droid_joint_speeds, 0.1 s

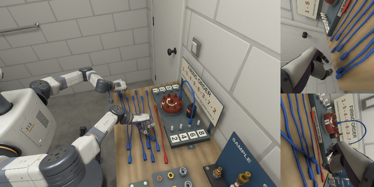R joints 107 13 -118 93 45 -62 57, 663 -23 896, 41 -41 -81, 82 55 13, 13, tips 15 27 124, 15 66 125, 6 44 74, -10 40 66, -21 39 59. L joints 60 54 -60 123 24 -114 46, 514 342 894, -6 57 -82, -97 -22 -8, 13, tips 15 -27 124, 15 -66 126, 7 -43 74, -10 -40 66, -22 -39 60. Torso joints 581. Base. Camera 630 -478 1580, 1 74 -67, 99 -10 -10

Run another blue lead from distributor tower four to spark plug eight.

[-0.16, -0.09, 0.05, -0.06, -0.04, -0.15, -0.55, 0.86, 0.000, 0.000, 0.000, 0.000, 0.000, 0.000, 0.000, 0.000, 0.000, 0.000, 0.000, 0.000, 0.000, 0.000, 0.000, 0.14, 0.03, -0.48, 0.02, -0.10, -0.02, -0.11, 0.87, 0.000, 0.000, 0.000, 0.000, 0.000, 0.000, 0.000, 0.000, 0.000, 0.000, 0.000, 0.000, 0.000, 0.000, 0.000, 0.011, 0.000, 0.000, 0.00]
